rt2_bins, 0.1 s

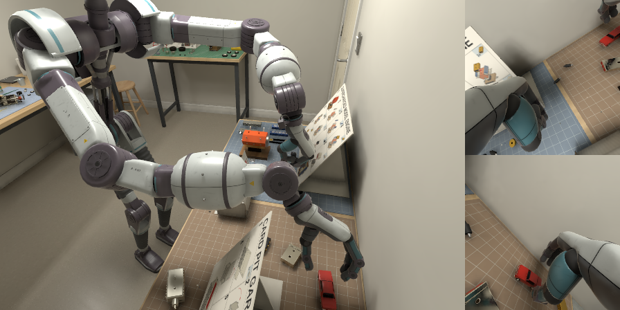R 1011 -204 83, 19 -34 -92, 96 27 9, 62, tips 22 17 153, 30 99 154, 6 99 154. L 786 82 110, -39 -14 -91, -86 -30 42, 0, tips 30 -54 100, 26 -59 153, 8 -54 93. Base. Camera 1037 -635 702, -45 68 -58, 85 53 -4

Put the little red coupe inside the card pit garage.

0 131 127 118 128 128 128 122 128 128 128 128 128 128 128 128 128 128 128 128 128 128 128 255 128 128 128 128 128 128 128 128 128 128 128 128
